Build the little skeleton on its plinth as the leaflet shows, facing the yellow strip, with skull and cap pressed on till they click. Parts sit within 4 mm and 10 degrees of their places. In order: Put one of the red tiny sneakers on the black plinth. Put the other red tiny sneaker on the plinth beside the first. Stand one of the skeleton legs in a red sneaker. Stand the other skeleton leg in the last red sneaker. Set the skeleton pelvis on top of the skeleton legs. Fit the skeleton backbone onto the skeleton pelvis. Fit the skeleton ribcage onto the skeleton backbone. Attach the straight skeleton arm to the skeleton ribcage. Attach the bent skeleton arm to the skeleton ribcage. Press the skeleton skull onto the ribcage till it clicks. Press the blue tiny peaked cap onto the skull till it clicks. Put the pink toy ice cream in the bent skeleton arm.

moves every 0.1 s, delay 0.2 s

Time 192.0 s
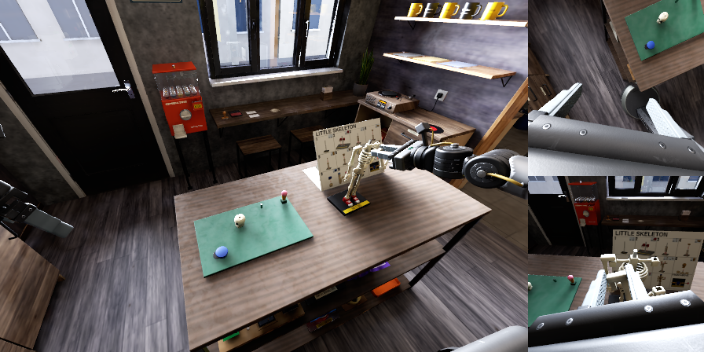C539 R601597408458528586586484548033e645563288 L398579309507596525596500474110e357507241

R535483542511502518500e481515536
R515502541508500512500e475519541
R497514536505500507500e472522541
R487521525502500504500
R486519516
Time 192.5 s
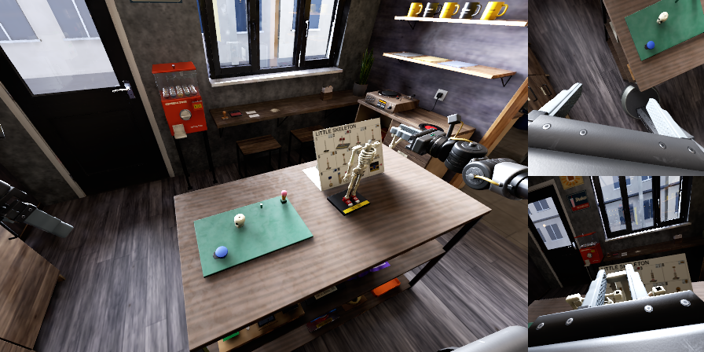C539 R615592427456500590590500544033e636570303 L398579309507596525596500474110e357507241

R489515510
R492512507
R495510504
R497507502
R499504501
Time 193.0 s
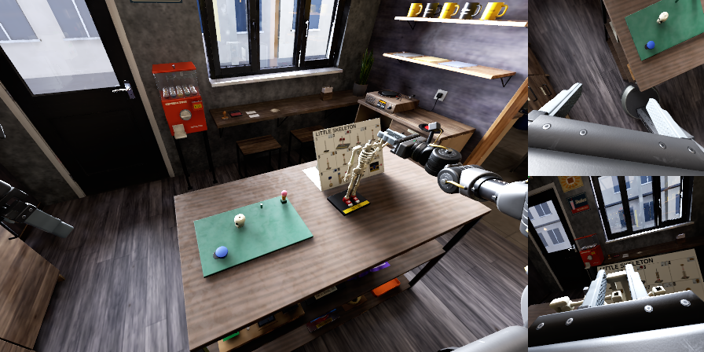C539 R611598432456499590590500544033e630576310 L398579309507596525596500474110e357507241

hold
hold
R500499499
hold
R500501500500500499500
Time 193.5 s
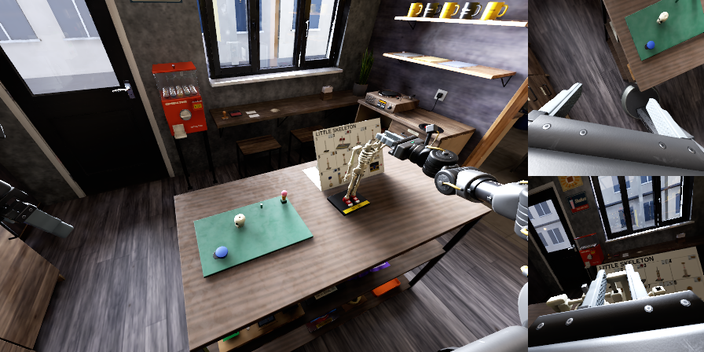C539 R611599432456500590590500544033e629577310 L398579309507596525596500474110e357507241

R501502499
R501502499501500499500
R500502499
R499502500
R500502500
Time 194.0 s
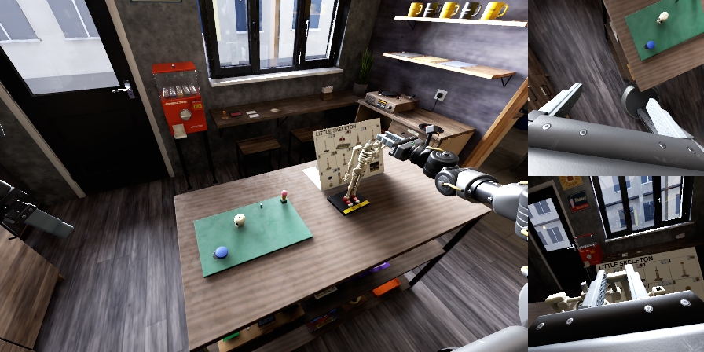C539 R611600432456499590590499544033e629577310 L398579309507596525596500474110e357507241

R500502500
R500503500
R500504500
R500505500
R499506500
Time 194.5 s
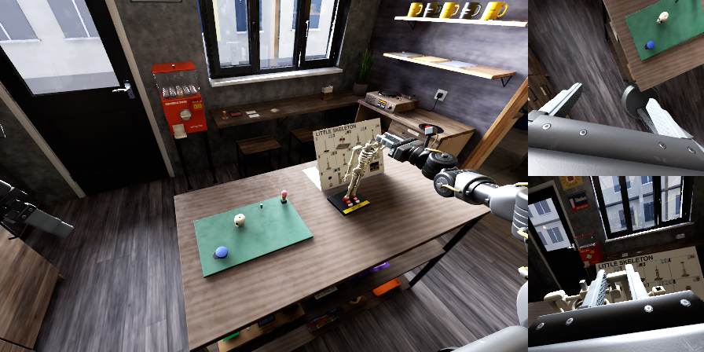C539 R611602432456499590590499544033e629578311 L398579309507596525596500474110e357507241

R499505500
R500504500
R500503499
R500503499
R500502500500501500500
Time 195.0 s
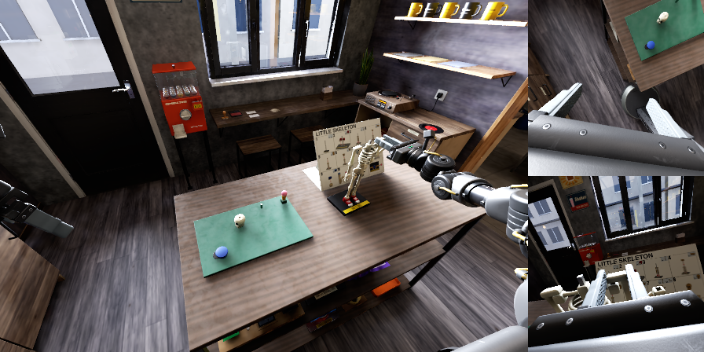C539 R611605432456499590590499544033e628580311 L398579309507596525596500474110e357507241

R500501500
hold
hold
R500500500500500500510
R501499498500500500508
R506496487
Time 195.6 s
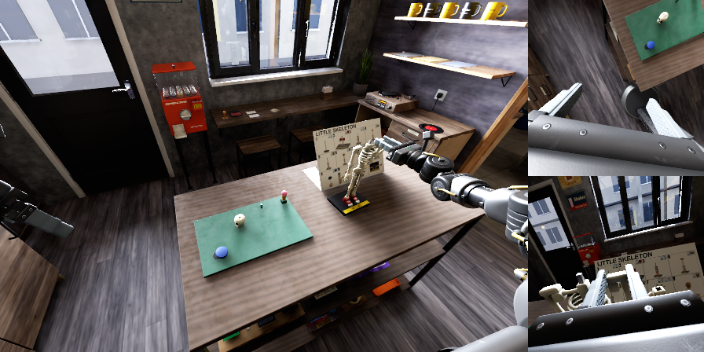C539 R611605432457499590590499543033e628580311 L398579309507596525596500474110e357507241

R511488477499500499500
R509469477494500496500
R502450483489499491500
R496444485485498488500
R493446484482497487500
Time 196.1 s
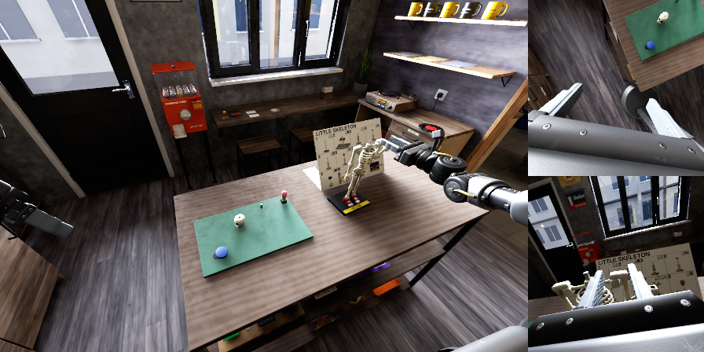C539 R614597424457506590590498543041e638568300 L398579309507596525596500474110e356507241

R492448483480497486500
R491452482479496485500
R489452479478495484500e482457524
R485450475475495483500e470443532
R480452471475495483500e461433533
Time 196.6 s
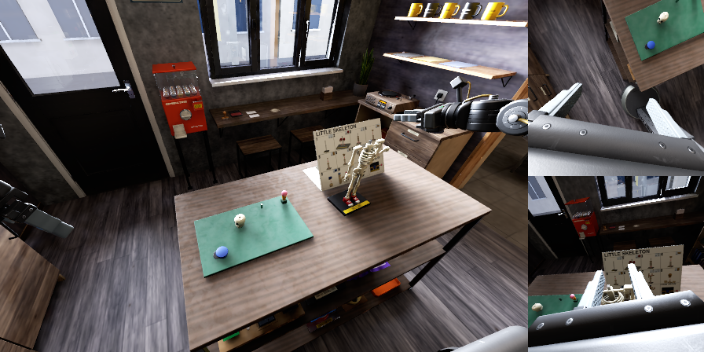C539 R610570416459543580587491549041e638550300 L398579309507596525596500474110e357507241

R476461470478495486500e461436524
R477471472482496488500e464442515
R477478473483496489500e463444507
R470483466481495489500e461439499
R460489457479494488500e458438493
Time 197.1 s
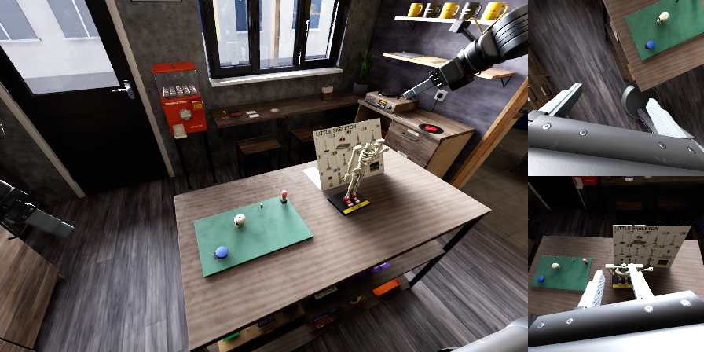C539 R601550401468577555579490560041e622521309 L398579309507596525596500474110e357507241

R453500451478494488500e463450491
R451512451480495489500e471466493
R450522454486496493500e491484491
R453529458492498497500e509501492
R456534461e517512496
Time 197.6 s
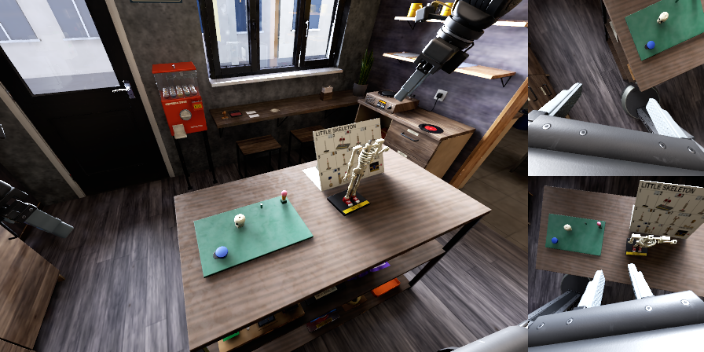C539 R577551377482596522572498570041e609499305 L399579309507596525596500474110e358507241

R456536462e515515501
R454537462e510514505
R452537462e504512509
R456534465
R462531469
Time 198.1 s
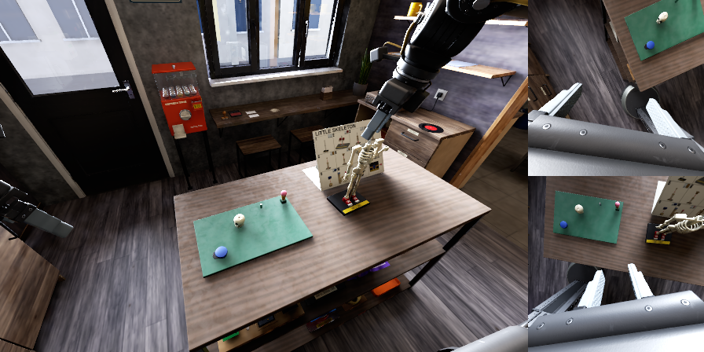C539 R556567359483597519571499570041e613505305 L398579309507596525596500474110e356507241

R473522477
R483514485
R490507492
hold
hold
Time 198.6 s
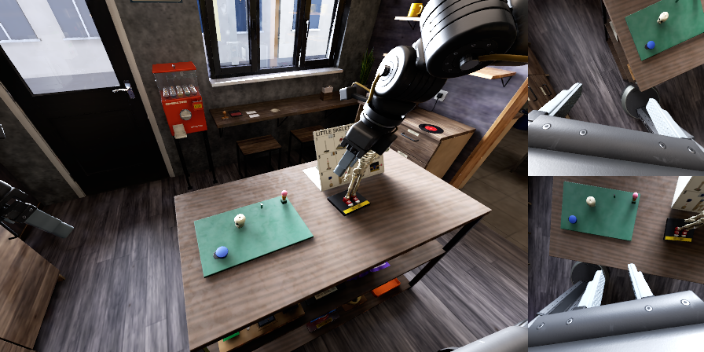C539 R542579347482597519571499570041e611507309 L398579309507596525596500474110e357507241

hold
hold
hold
B500500498
B500500491
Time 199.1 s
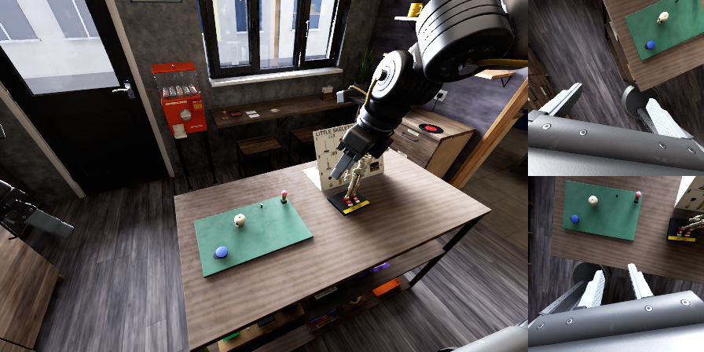C539 R542579347482597519571500570041e611507309 L398579309507596525596500474110e357507241

B500500480
R501500500 B500500468
L502499501 B500500458
R503500500 L503499501 B500500449
B500500439
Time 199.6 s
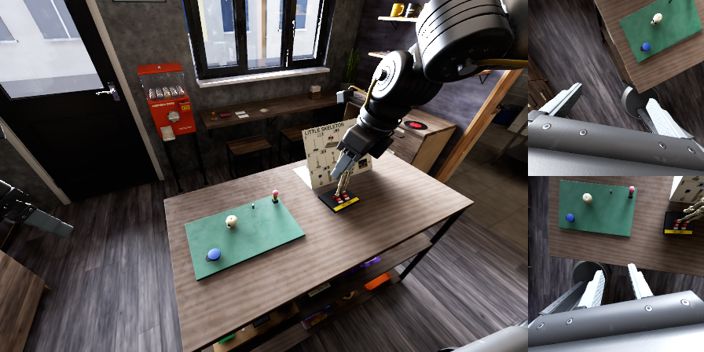C539 R542579347482597519571500570041e612507309 L398579309507596525596500474110e357507241

L501500500 B500500432
R501500499 L500500500 B500500425
L501500500 B500500421
B500500419
B500500416
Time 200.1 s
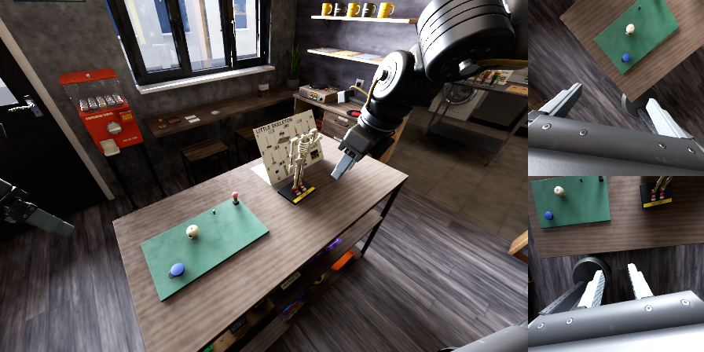C539 R542579346482597518571500570041e612507309 L399579309507596525596500474110e357507242

B500500415
B500500417
B500500422
B500500426
B500500432
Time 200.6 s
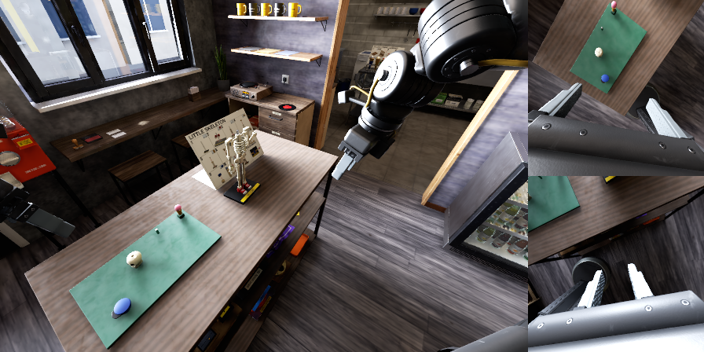C539 R542579346481597518571500570041e609507312 L399579309507596525596500474110e356507238

B500500439
B500500448
L499500499 B500500458
B500500468
R498499500 L498500499 B500500480
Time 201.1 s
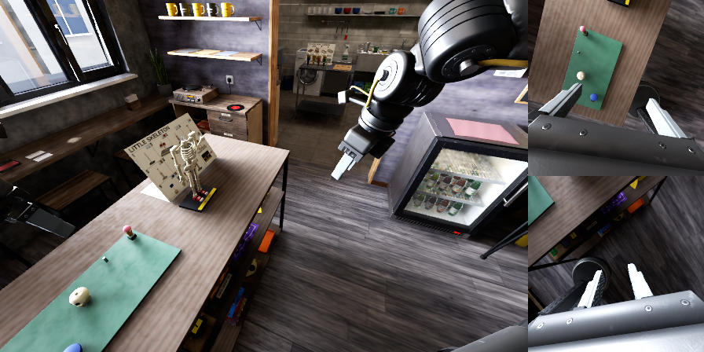C539 R542579346481596518571500570041e611507309 L399579309507597525596500474110e357507241

L498500499 B500500490
R497500500 L498500499
R498500500
hold
hold
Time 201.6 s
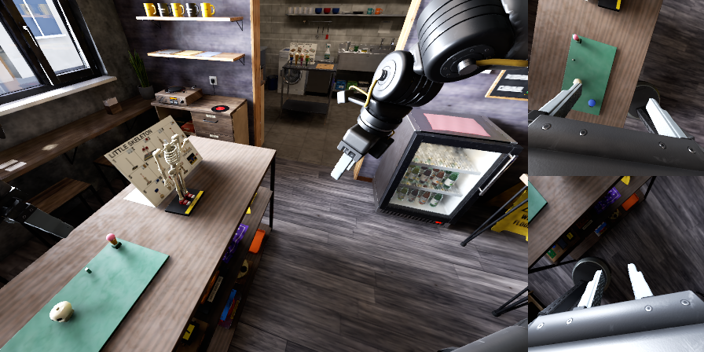C539 R542579347482597518571500570041e611507309 L398579309507596525596500474110e357507241

hold
L496507500500502500460
L490516500500506500460
L479532499499512501460
L470545499498518502469
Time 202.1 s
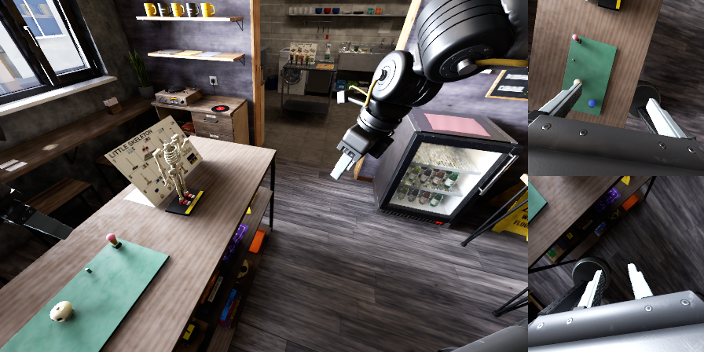C539 R542579347481596519571500570041e611507309 L396582309508596525595500470098e355509241

L464554498498523502500
L463554499498526501500e480542498
L463554498499529501500e482545499
L463553498499530501500e486540501
L464553498500531501500e490537503
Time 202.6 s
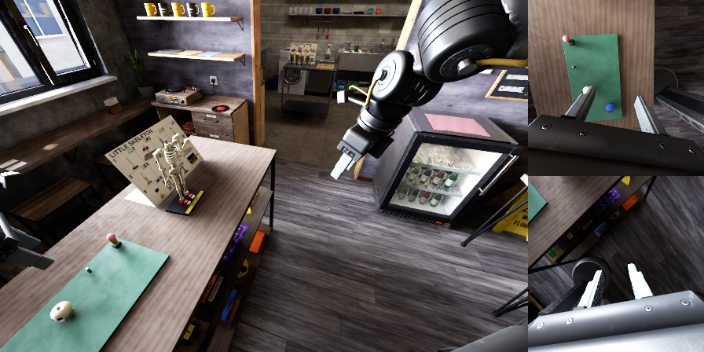C539 R542579347482597519571500570041e611507309 L380608308515597517575500434067e346529241

L464553499500531500500e493535506
L464554499500530499500e496533510
L465555499501529499500e499531514
L466557499502528498500e502533518
L469556499502524498500
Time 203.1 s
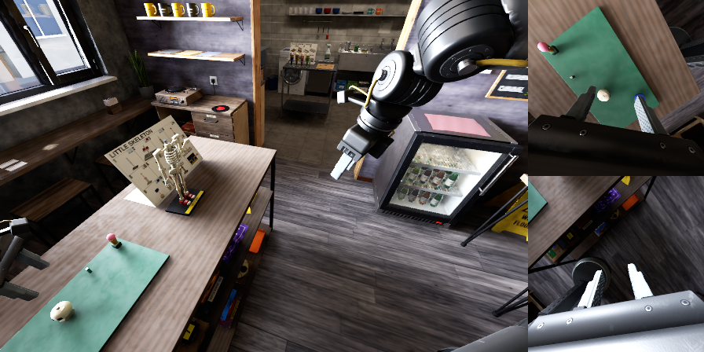C539 R542579347482597519571500570041e611507309 L359639307523597505526499403067e343547245

L474554499501518499500
L481547501501511500500e507529518
L490534501501505500500e504524511
L495522501e503518504
L499509502e501507503
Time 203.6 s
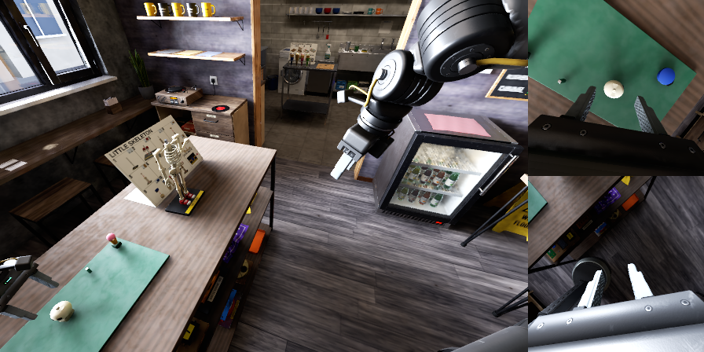C539 R542579347482597518571500570041e611507309 L349661306526597500503499400067e345561254

hold
hold
hold
hold
hold
L501504499
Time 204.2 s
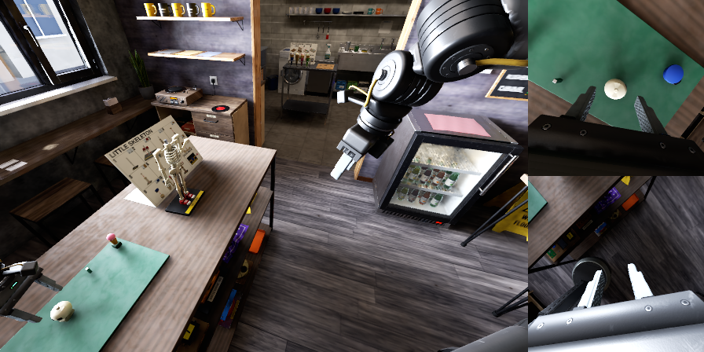C539 R542579347482597518571500570041e611507309 L348664307526597501503500400067e345563255

L501509499
L502516499
L503521500
L503522500
L502518500
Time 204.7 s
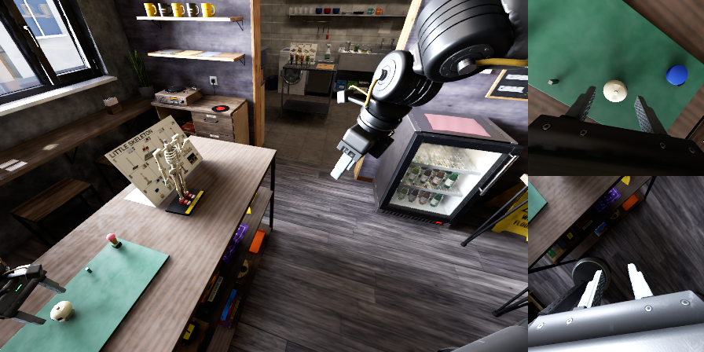C539 R542579347482597519571500570041e611507309 L349670307526597501503500400067e346567256

L502513500500500500500
L501510499
L501508500
L501506500
hold
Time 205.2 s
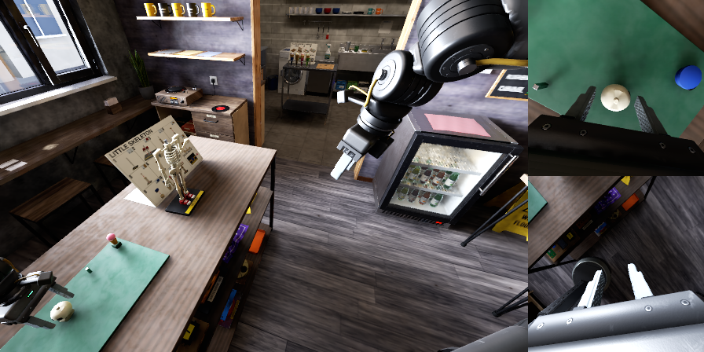C539 R542579347482597519571500570041e611507309 L350677307526597501503500400067e348571258

L500501500
hold
hold
L500499500500500500460
L500500500500501500460
L500500500500501500460
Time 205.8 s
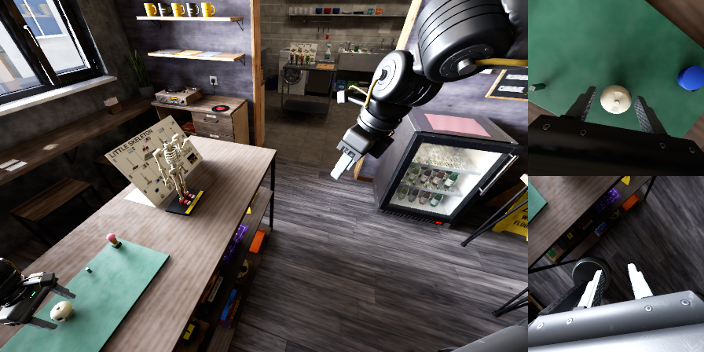C539 R542579347482597519571500570041e611507309 L350677307526597501503500400065e348572258

L500499499500500500460
L501492499500500500490
L502483499500500500490
L508474496500500500490
L515468490
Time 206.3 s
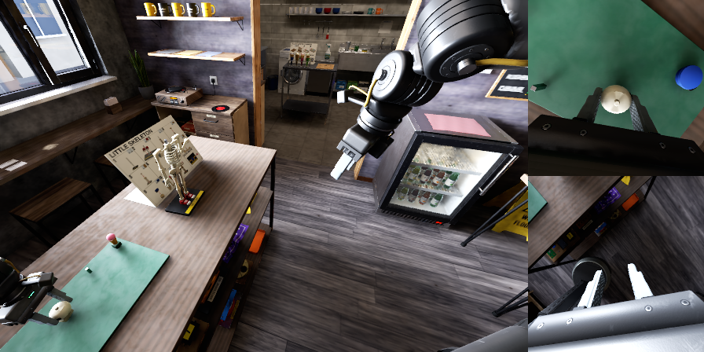C539 R542579347482597518571500570041e611507309 L351673307526597501502500400047e347570257

L524460486e488474476
L530453482
L535450479
L537450478
L537451478
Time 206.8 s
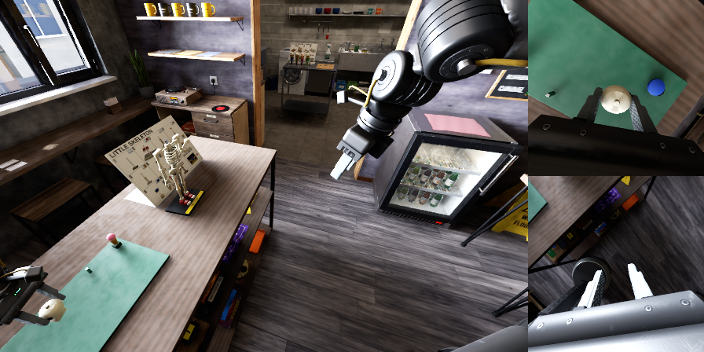C539 R542579347482597518571500570041e611507309 L363654299525597501503500400047e341558244

L537451478
L538451478
L537452479e499480487
L534455480
L528462483
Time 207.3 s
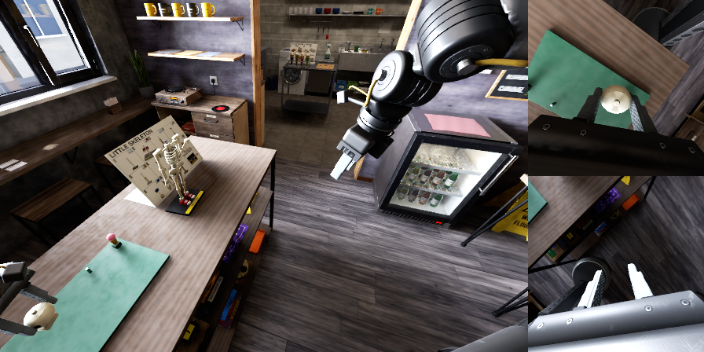C539 R542579347482597518571500570041e611507309 L382628288525597502503501400047e339549233

L520472488e502483497
L513482493e502484498
L506492497
hold
hold
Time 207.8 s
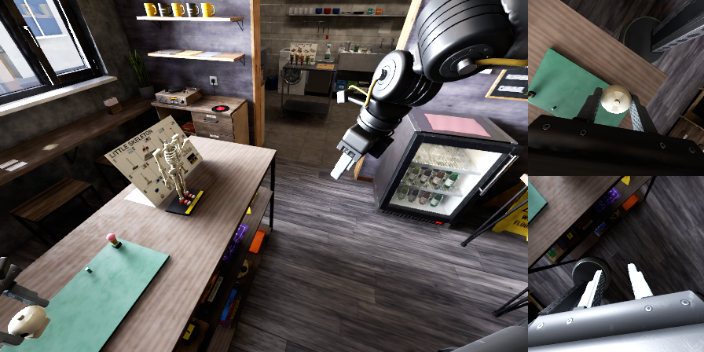C539 R542579347482597518571500570041e611507309 L391616283526597501502500400047e340542231

hold
B500500499
B500500492
B500500480
R501500500 L501499500 B500500465
L502499501 B500500452
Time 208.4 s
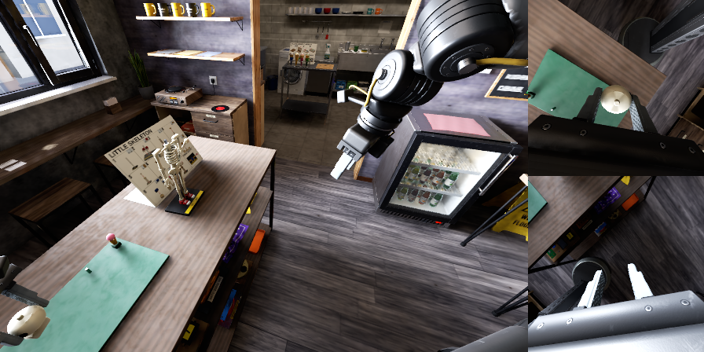C539 R542579347482597519571500570041e613507308 L391616283526597501502500400047e340542233

R503501500 B500500441
L502499501 B500500432
R502500499 B500500425
L501500500 B500500423
L501500500 B500500423
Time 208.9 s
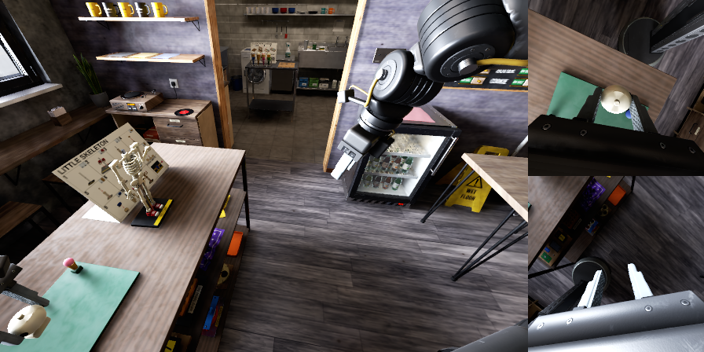C539 R542579346482597518571500570041e614507306 L391616283526597500502500400047e341541236

B500500425
B500500430
B500500439
L499500499 B500500449
B500500463
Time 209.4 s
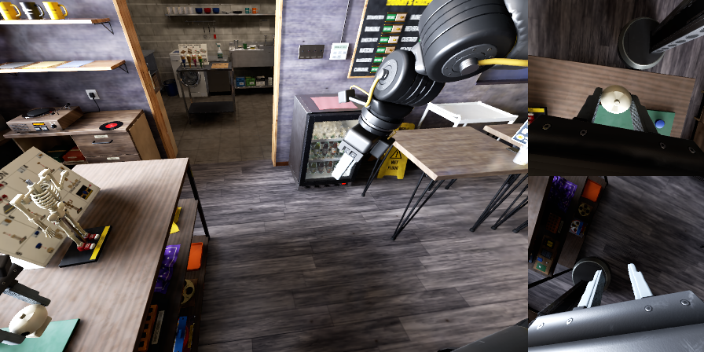C539 R542579346481597518571500570041e614507306 L391616283526597500502500400047e340541235

R498499500 B500500476
L498500498
R497500500 B504500498
B511500502
B520500501
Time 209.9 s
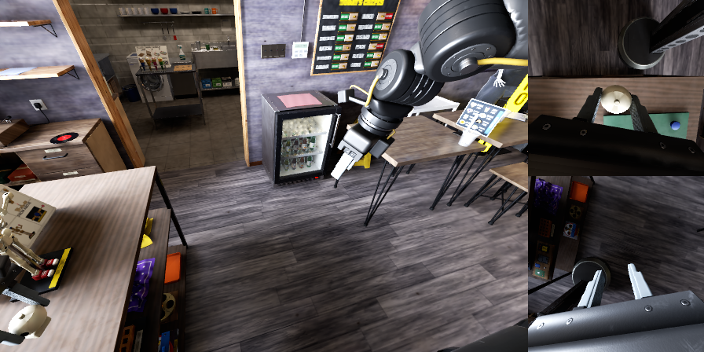C539 R542579347481596518571500570041e611507309 L391616283526597500502500400047e340542231

B528500501
B535500500
B542500500
B549500500
B555500501
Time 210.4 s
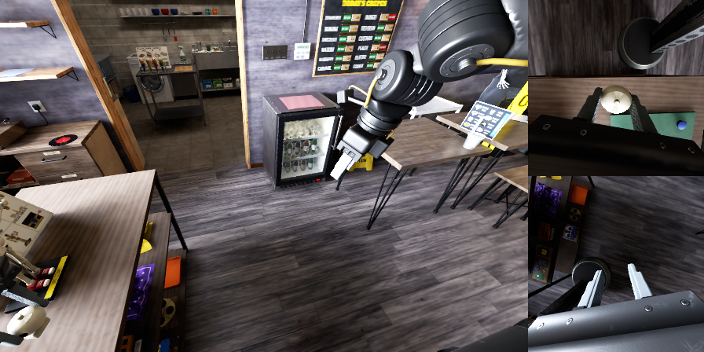C539 R542579347481596519571500570041e611507309 L391616283526597501502500400047e340542231

B560500501
B565500500
B568500500
B572500500
B573500500
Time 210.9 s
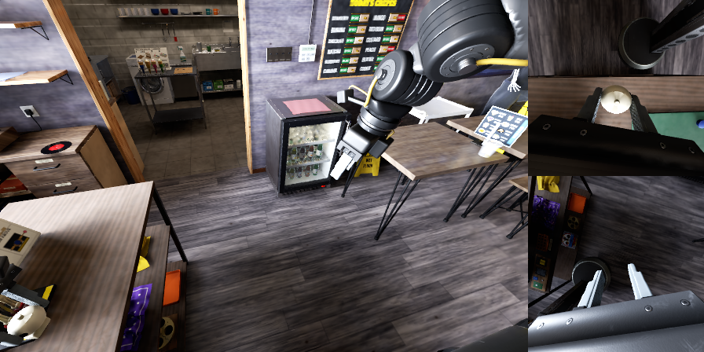C539 R542579347482597519571500570041e610507313 L391616283526597501502500400047e339542235

B574500500
B575500501
B576500501
B575500500
B571500500
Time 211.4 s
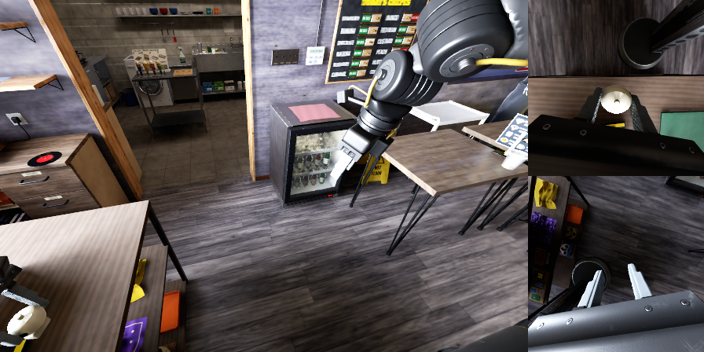C539 R542579347482596519571500570041e611507310 L391616283526597501502500400047e340542232

B568500500
B565500500
B561500500
B556500500
B550500500
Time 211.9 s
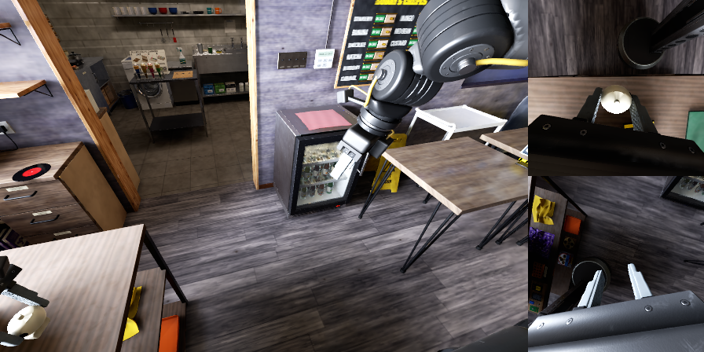C539 R542579347482597518571500570041e610507312 L391616283526597500502500400047e339541234

B543500500
B536500501
B528500500
B521500500
B513500500
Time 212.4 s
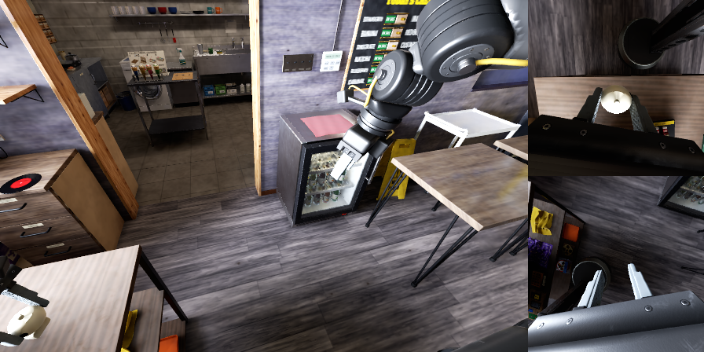C540 R542579346482597518571500570041e611507309 L391616282526597500502499400047e340541231

hold
B500500505
B499500514
B500500524
L499500499 B500500534
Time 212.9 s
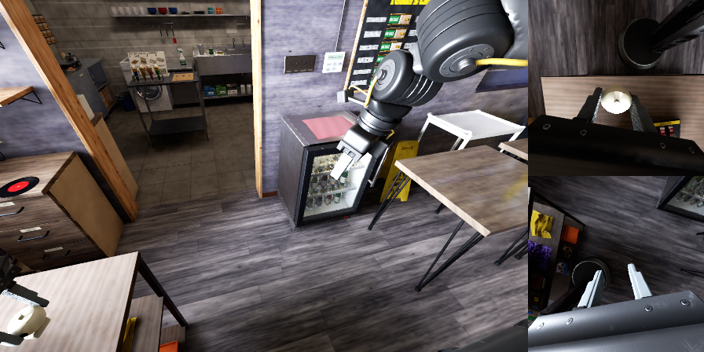C539 R542579346482597518571500570041e611507310 L391616282526597500502500400047e340541230

R497500502 B500500542
B500500551
L499500499 B500500558
B500500565
R500499499 L500499498 B500500572
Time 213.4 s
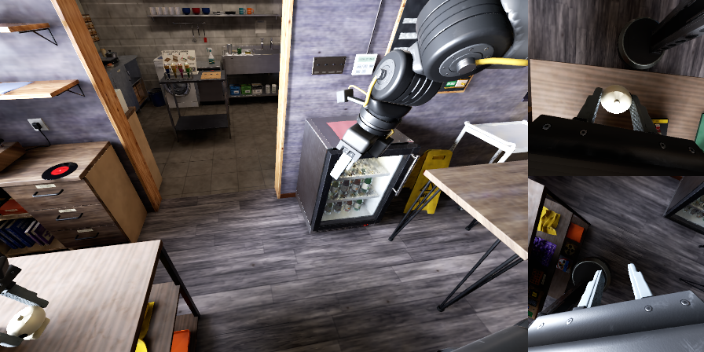C539 R541579347482597518571500570041e609507311 L391616282526597500502500400047e340542227

R499500500 B500500577
L499500500 B500500581
B500500584
B500500586
B500500585
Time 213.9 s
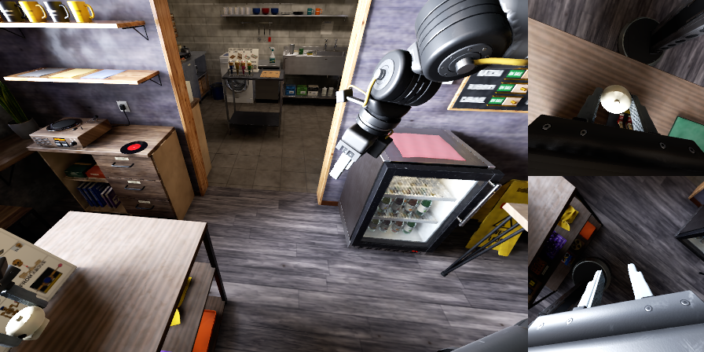C539 R541579347482597518571500570041e611507309 L390616282526597500502500400047e340542230

B500500586
B500500584
B500500582
B500500577
B500500574
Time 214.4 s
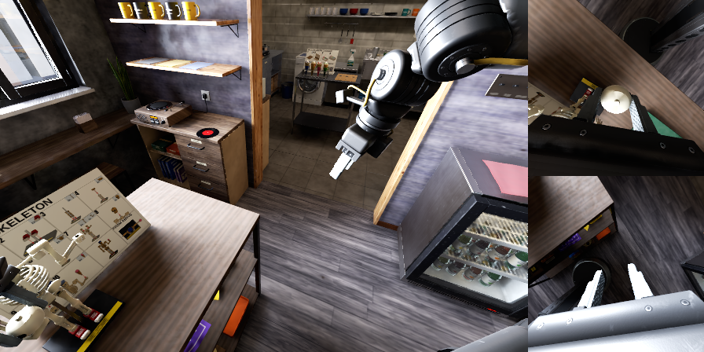C539 R541579347482597518571500570041e608507312 L391616282526597500502500400047e340542226

B500500567
B500500561
B500500554
B500500546
R502500500 B500500537
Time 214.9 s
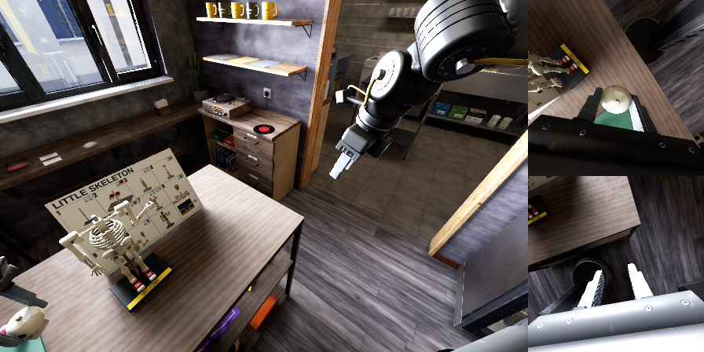C539 R541579347482597518571500570041e609507311 L391616282526597501502500400047e340542228

B500500528
L502499501 B500500518
B500500509
R502500500
hold
